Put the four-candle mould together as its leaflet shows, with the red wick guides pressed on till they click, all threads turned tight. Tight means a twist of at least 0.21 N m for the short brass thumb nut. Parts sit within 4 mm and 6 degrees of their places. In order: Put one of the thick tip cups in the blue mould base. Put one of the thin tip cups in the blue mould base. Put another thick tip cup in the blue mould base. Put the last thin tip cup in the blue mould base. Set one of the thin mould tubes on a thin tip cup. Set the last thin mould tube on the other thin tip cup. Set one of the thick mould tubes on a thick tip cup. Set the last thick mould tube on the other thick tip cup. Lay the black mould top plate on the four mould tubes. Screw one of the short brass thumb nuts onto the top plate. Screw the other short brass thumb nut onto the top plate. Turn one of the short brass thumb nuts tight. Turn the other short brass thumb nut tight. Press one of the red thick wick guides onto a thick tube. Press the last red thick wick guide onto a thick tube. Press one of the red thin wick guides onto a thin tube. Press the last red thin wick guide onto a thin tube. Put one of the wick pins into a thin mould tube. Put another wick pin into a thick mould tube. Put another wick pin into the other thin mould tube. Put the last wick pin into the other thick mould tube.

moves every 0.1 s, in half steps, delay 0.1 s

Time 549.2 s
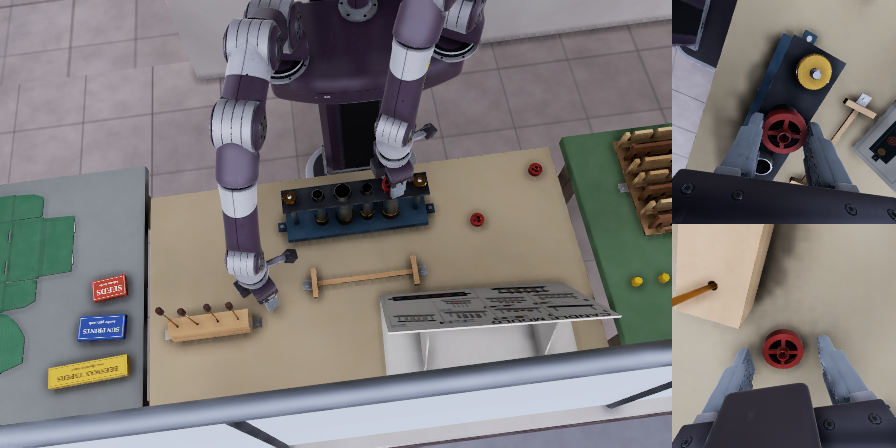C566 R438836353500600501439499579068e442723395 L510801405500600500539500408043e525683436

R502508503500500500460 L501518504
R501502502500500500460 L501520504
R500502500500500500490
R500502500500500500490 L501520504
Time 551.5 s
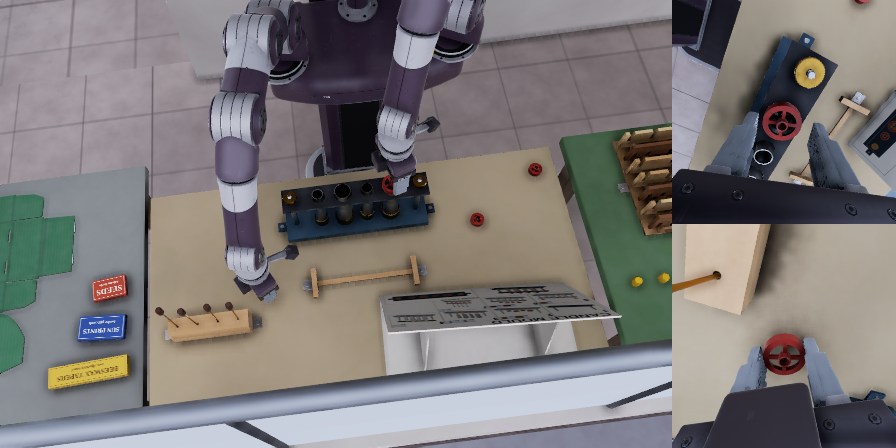C566 R439829355500600500441500580042e443719397 L512794406500600499540499408053e527679440

R548424551500508500500 L588486531500494500500
R551428554503508500500 L600500533502492499500
R552432556503510500500 L601512532502492499500
R553432558502510499500 L601522534500492497500
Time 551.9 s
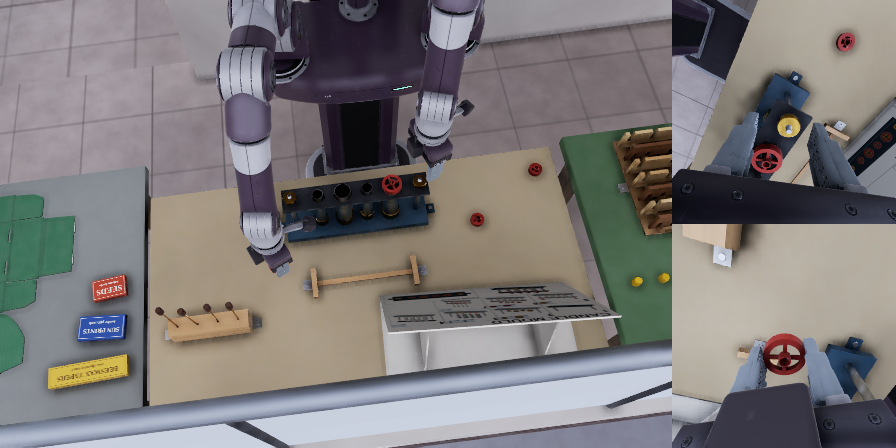C566 R449813366499600499446500584042e449702405 L531791412499600500544500410053e537674445

R554432559502508499500 L599530536500492497500
R554434559502508499500 L595536534500492497500
R554436559502508499500 L594544532500492497500
R556444561503508498500 L591550532499492498500
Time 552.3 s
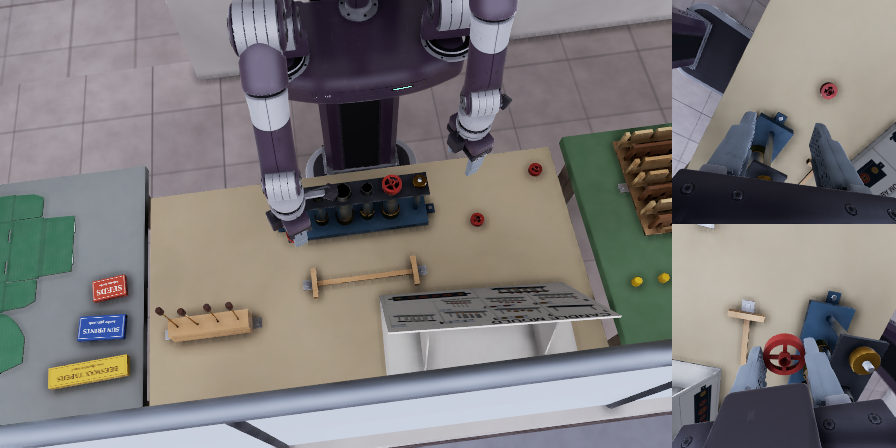C566 R461799378500600499452501588042e455688418 L552799418499600500550500413057e548676444

R560454567504510499500 L588554531499492498500e573538468
R563474570503510500500 L587556532500494497500e578542471
R563494570502508499500 L588556531500494497500
R554508562502506499500 L588556531500492497500
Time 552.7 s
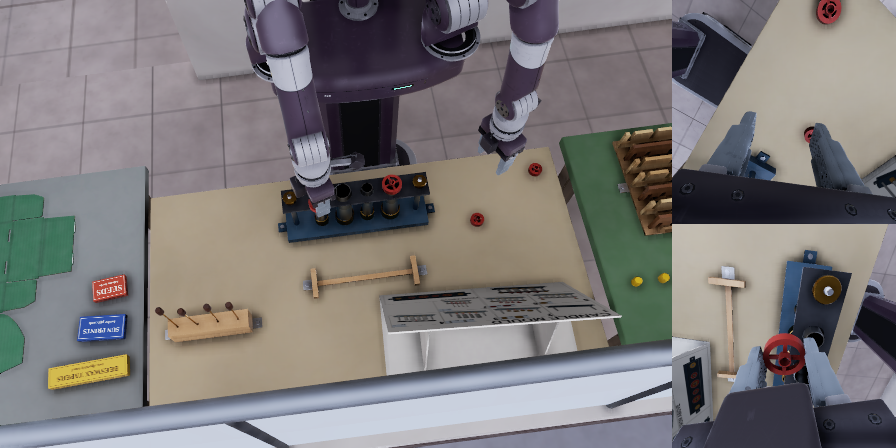C566 R474791392499600499458500591042e461679430 L571810424499600500554501416057e564684438

R539512546502504499500 L588554531499492498500
R523510530502504499500e512502503 L587554532499492498500e579554516
R510504513 L583550530499492498500
R501500504 L570542527499494498500
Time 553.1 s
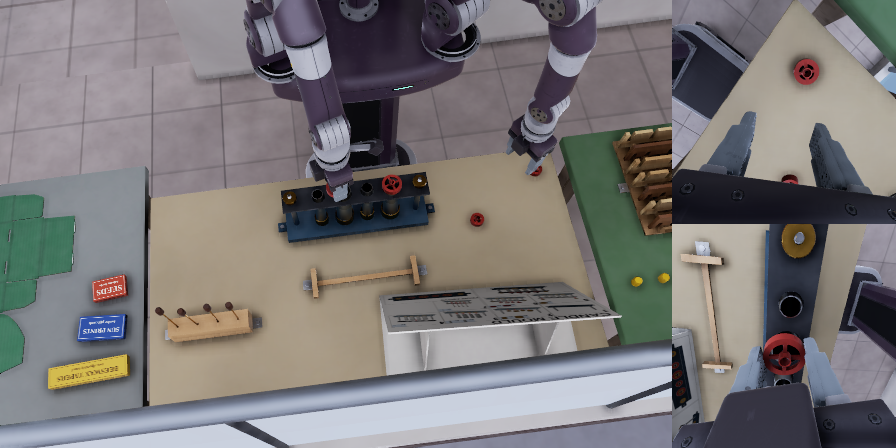C566 R481794401500600500461500592042e465679434 L591822430499600500559501419057e581695438

L553530520499496498500
L534520515
hold
hold
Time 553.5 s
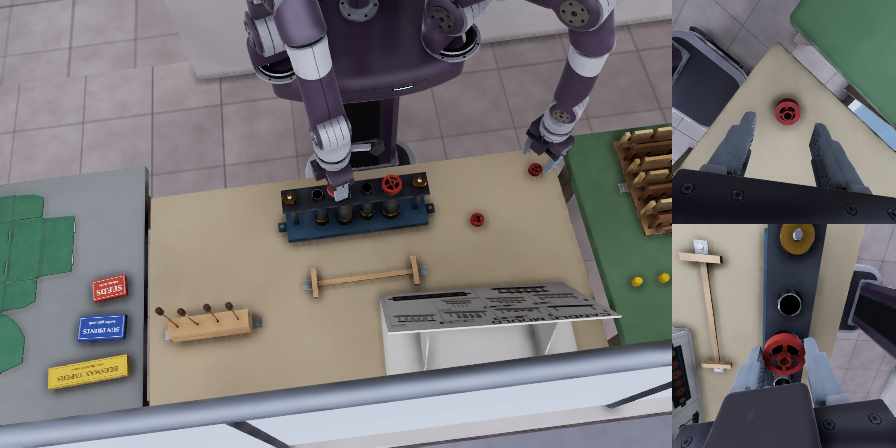C566 R481794401500600500461500592042e465679434 L601828433499600500561501421057e591702442

hold
L498498501499498498500
hold
R497498502
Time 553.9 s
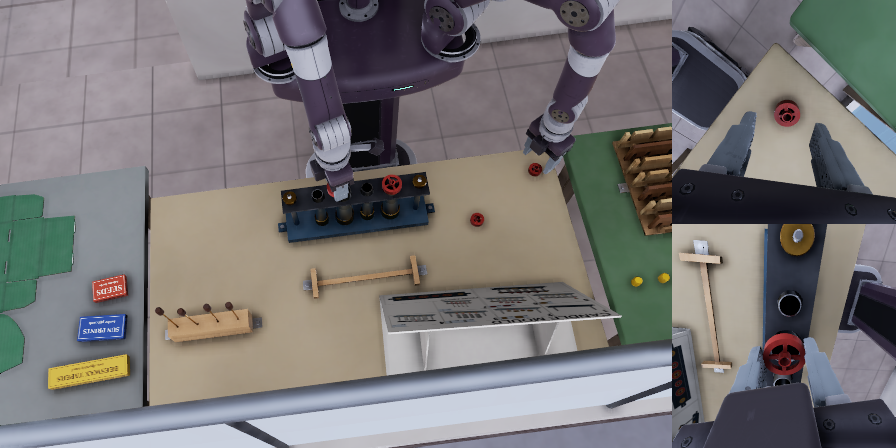C566 R481794401500600500461500592042e465679434 L601828433500600499561500421057e591703442

hold
R497500502
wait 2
R506502505
R513508508 L498502501
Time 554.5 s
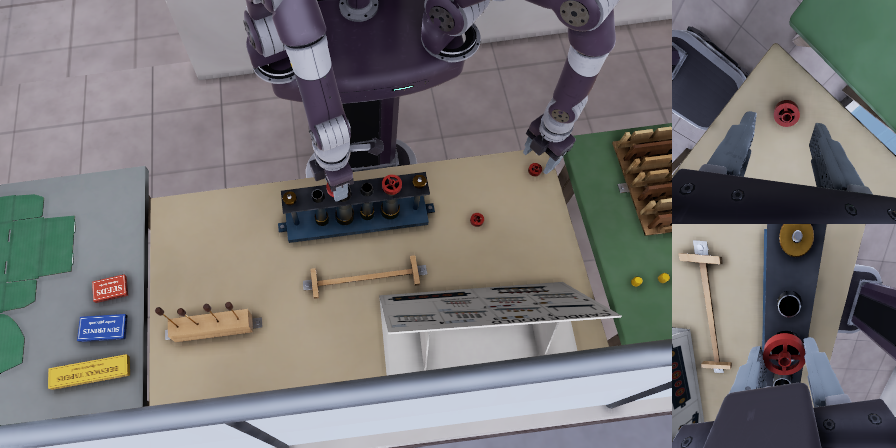C566 R481794401500600500461500592042e465679434 L601828433500600499561500421057e591703442

R512512506 L500514500
R507516502 L500528497
R501518502 L499536496
R500518503 L499538498
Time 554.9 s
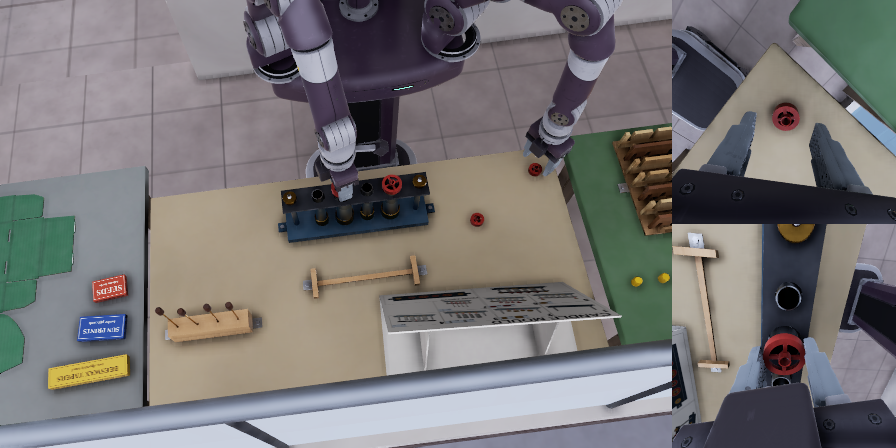C566 R484797402500600500461499592042e468681433 L601832433500600500561500421057e592706441

R497518502 L498530501
R497520502 L497520502500500500460
R496518505 L497510502499500498460
R496520505 L498502501499500498460
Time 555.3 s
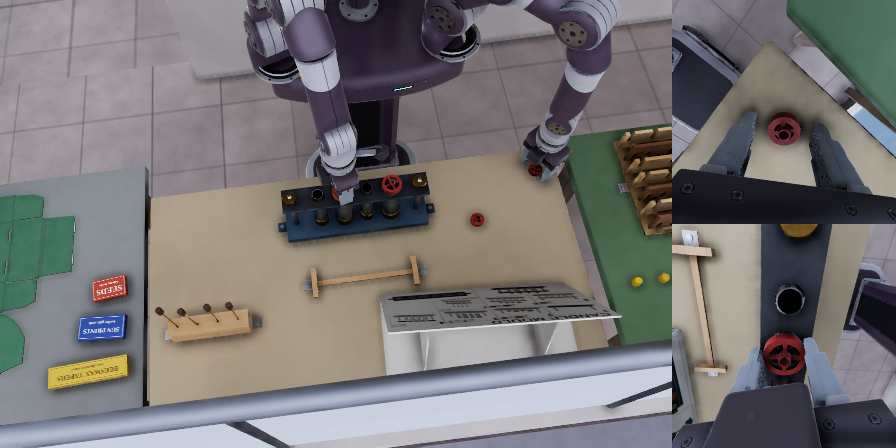C566 R484801402500600500461500592042e469683430 L601839433499600500561500421048e593713440

L498498501500500500490
L499498498500500500490
L499498498500500500490
R495518504
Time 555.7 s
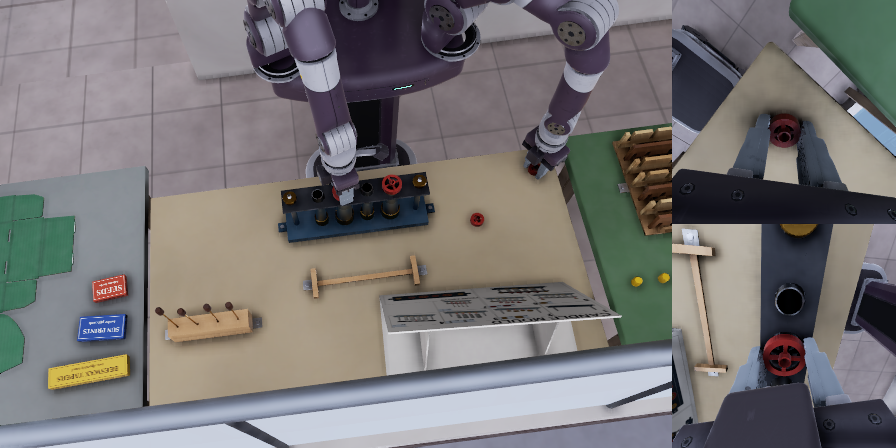C566 R484801402500600500461501592042e469683430 L601839433500600499561500421030e593713440

hold
hold
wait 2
L496498495
hold
